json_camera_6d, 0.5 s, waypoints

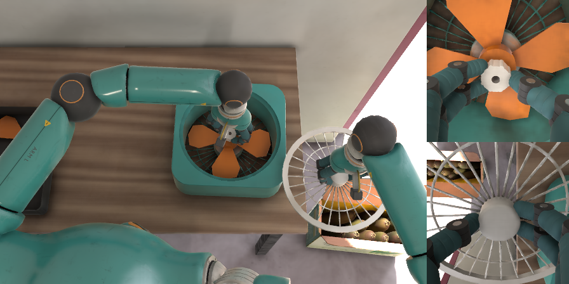R 274 73 1025, 0 35 94, -100 -1 1, 31, tips 0 -25 145, 12 23 146, -12 25 146. L 38 -22 1138, -1 35 94, -92 -36 13, 17, tips 0 17 145, 12 -18 146, -12 -17 147. Base. Camera 1156, 0 -35 -94
{"right": {"position": [0.274, 0.073, 1.025], "rotation": [-0.016, 0.936, -0.352, -1.000, -0.013, 0.009], "gripper": 0.031, "thumb": [0.000, -0.025, 0.145], "index": [0.012, 0.023, 0.146], "middle": [-0.012, 0.025, 0.146]}, "left": {"position": [0.038, -0.022, 1.138], "rotation": [-0.380, 0.867, -0.323, -0.925, -0.358, 0.127], "gripper": 0.017, "thumb": [0.000, 0.017, 0.145], "index": [0.012, -0.018, 0.146], "middle": [-0.012, -0.017, 0.147]}, "base": [0.000, 0.000, 0.000]}

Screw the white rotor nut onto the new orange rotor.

{"right": {"position": [0.275, 0.073, 1.024], "rotation": [-0.016, 0.936, -0.352, -1.000, -0.013, 0.009], "gripper": 0.017, "thumb": [0.000, 0.007, 0.131], "index": [0.012, -0.003, 0.135], "middle": [-0.012, -0.004, 0.133]}, "left": {"position": [0.038, -0.020, 1.146], "rotation": [-0.380, 0.867, -0.323, -0.925, -0.358, 0.128], "gripper": 0.002, "thumb": [0.000, 0.002, 0.139], "index": [0.012, -0.006, 0.142], "middle": [-0.012, -0.003, 0.142]}, "base": [0.000, 0.000, 0.000]}
